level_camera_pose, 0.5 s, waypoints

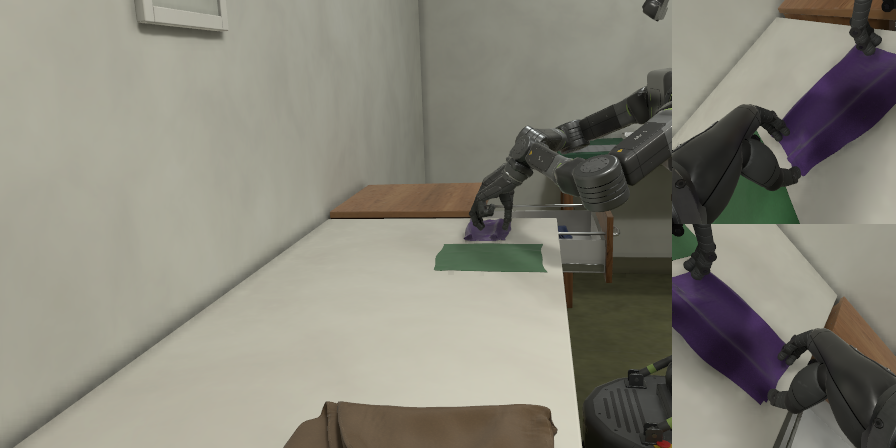R 451 406 1933, 0 100 0, -100 0 9, 45, tips 15 18 125, 24 77 125, 6 78 125, -10 40 65, -21 39 58. L 394 406 1733, 0 100 0, 88 0 -47, 48, tips 15 -15 124, 23 -78 125, 6 -78 126, -10 -40 66, -21 -39 60. Base. Camera 1227, -1 21 98, 100 7 0
R613602733500600500400500509045t500500500i500500500m500500500r500500500l500500500 L598602683500600500588500453048t500500500i500500500m500500500r500500500l500500500 B500500500

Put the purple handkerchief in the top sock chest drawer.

R607593735501600500405501469051t500496500i500503500m500502500r500500501l500501501 L600593683500600499562499422048t500501500i501501500m500499499l499500499
